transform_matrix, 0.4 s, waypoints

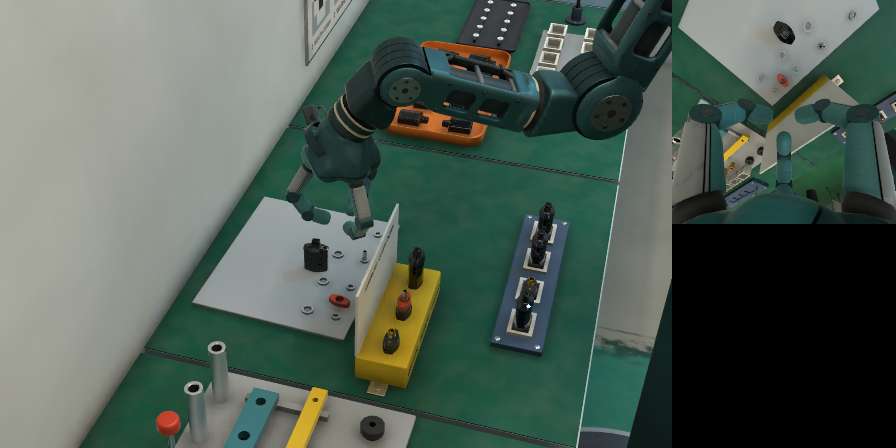R 217 429 151, 0 -1 -100, -49 -87 1, 29, tips 0 -23 137, 19 11 137, -20 11 137. Base. Camera -737 895 979, 71 -34 -62, -43 -90 0
matrix: 0.870 -0.494 -0.001 0.217 -0.494 -0.870 -0.006 0.429 0.002 0.006 -1.000 0.151; gripper: 0.029; thumb: 0.000 -0.023 0.137; index: 0.019 0.011 0.137; middle: -0.020 0.011 0.137
base: 0.000 0.000 0.000

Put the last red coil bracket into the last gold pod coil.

matrix: 0.865 -0.501 0.004 0.220 -0.501 -0.865 0.000 0.434 0.004 -0.002 -1.000 0.009; thumb: 0.000 -0.022 0.137; middle: -0.020 0.012 0.136
base: 0.000 0.000 0.001
